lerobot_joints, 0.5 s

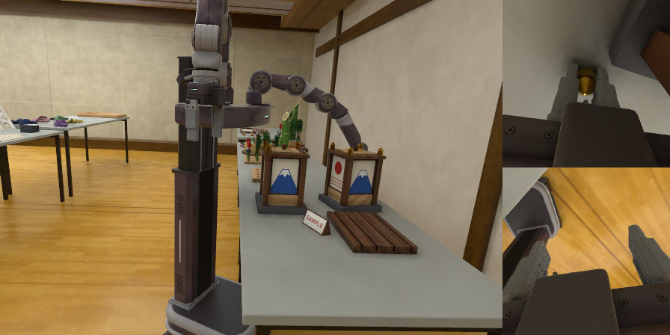R joints 60 26 4 117 0 33 -60, 239 -499 349, 0 0 -100, 0 -100 0, 94. L joints 25 92 10 43 0 34 -65, 504 396 15, 0 0 -100, -64 -77 0, 21. Torso joints 875. Base. Camera 687 -1143 443, -43 88 -22, 89 45 5
{"right_j1.pos": 60.2, "right_j2.pos": 26.4, "right_j3.pos": 3.5, "right_j4.pos": 116.8, "right_j5.pos": 0.0, "right_j6.pos": 33.4, "right_j7.pos": -60.3, "right_grip.pos": 100, "left_j1.pos": 25.2, "left_j2.pos": 92.3, "left_j3.pos": 10.5, "left_j4.pos": 42.6, "left_j5.pos": 0.2, "left_j6.pos": 34.4, "left_j7.pos": -65.0, "left_grip.pos": 22, "t1.pos": 874.5, "forward.pos": 0.0, "left.pos": 0.0, "turn_left.pos": 0.0}

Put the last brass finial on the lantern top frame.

{"right_j1.pos": 60.3, "right_j2.pos": 26.4, "right_j3.pos": 3.5, "right_j4.pos": 116.8, "right_j5.pos": 0.0, "right_j6.pos": 33.4, "right_j7.pos": -60.3, "right_grip.pos": 100, "left_j1.pos": 25.2, "left_j2.pos": 77.0, "left_j3.pos": 15.5, "left_j4.pos": 54.7, "left_j5.pos": 0.2, "left_j6.pos": 32.6, "left_j7.pos": -65.0, "left_grip.pos": 0, "t1.pos": 874.6, "forward.pos": 0.1, "left.pos": 0.0, "turn_left.pos": 0.0}
